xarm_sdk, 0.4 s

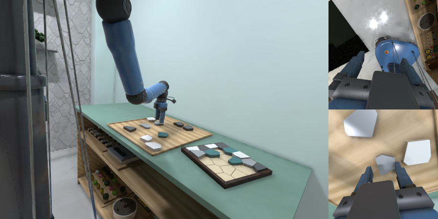R 528 -436 806, -1 0 -100, 93 38 -1, 59. L 322 225 817, 0 0 -100, 0 -100 0, 94. Base. Camera -563 -367 1133, 97 -8 -23, -6 -99 11
right.set_servo_cartesian([528.5, -436.3, 805.6, -179.7, -0.1, 112.3])
right.set_gripper_position(532)
left.set_servo_cartesian([321.6, 225.4, 817.0, -180.0, 0.0, 0.0])
left.set_gripper_position(850)
base.move(0.0, 0.0, 0.0)

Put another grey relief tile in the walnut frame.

right.set_servo_cartesian([535.0, -430.5, 801.9, -180.0, 0.1, 113.8])
left.set_servo_cartesian([321.2, 225.0, 817.2, -180.0, 0.0, 0.0])
base.move(0.2, 0.1, 0.0)
